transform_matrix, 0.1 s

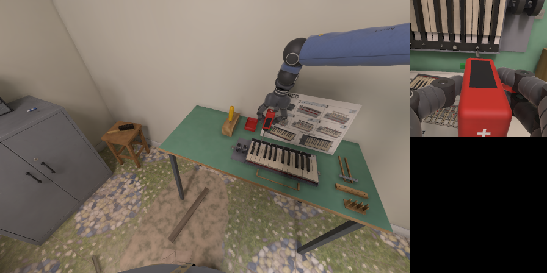R 848 -206 195, 16 0 -99, 23 97 4, 35, tips 0 -27 175, 15 30 178, -15 30 178. Base. Camera 130 4 702, 71 14 -69, 19 -98 -1
matrix: -0.960 0.228 0.164 0.848 0.231 0.973 -0.002 -0.206 -0.160 0.036 -0.986 0.195; gripper: 0.035; thumb: 0.000 -0.027 0.175; index: 0.015 0.030 0.178; middle: -0.015 0.030 0.178
base: 0.000 0.000 0.000

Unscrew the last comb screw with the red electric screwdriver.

matrix: -0.961 0.227 0.159 0.847 0.229 0.973 -0.004 -0.207 -0.156 0.033 -0.987 0.188; gripper: 0.020; thumb: 0.000 0.000 0.164; index: 0.015 0.007 0.171; middle: -0.015 0.007 0.171
